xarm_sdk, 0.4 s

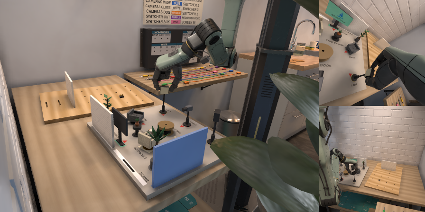R 285 331 128, 13 -23 -96, 95 31 6, 19, tips 19 30 148, 20 82 150, 8 54 75, -14 51 67. Base. Camera 60 1111 397, 27 -88 -40, -95 -32 5
arm.set_servo_cartesian([284.6, 331.1, 127.7, 176.6, 15.1, 107.4])
arm.set_gripper_position(139)
arm.move_thumb(19.3, 30.2, 148.0)
arm.move_index(20.0, 82.4, 149.8)
arm.move_middle(8.4, 53.8, 75.4)
arm.move_ring(-13.5, 51.4, 67.4)
base.move(0.0, 0.0, 0.0)

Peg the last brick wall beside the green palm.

arm.set_servo_cartesian([302.7, 333.2, 170.1, 176.8, 14.6, 108.0])
arm.set_gripper_position(175)
arm.move_thumb(19.2, 28.4, 149.0)
arm.move_index(19.5, 83.6, 149.8)
arm.move_middle(7.4, 52.5, 89.4)
arm.move_ring(-13.5, 47.9, 80.2)
base.move(-0.1, 0.0, 0.0)
